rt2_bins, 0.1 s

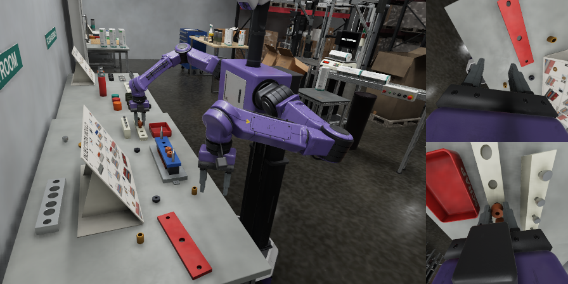R 487 -357 46, 0 0 -100, 100 1 0, 27. L 401 469 179, 0 0 -100, 88 -48 0, 54. Base. Camera 677 1049 635, -37 -82 -44, -93 37 8

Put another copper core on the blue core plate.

0 126 139 139 128 128 128 255 128 128 128 128 128 128 109 128 128 128
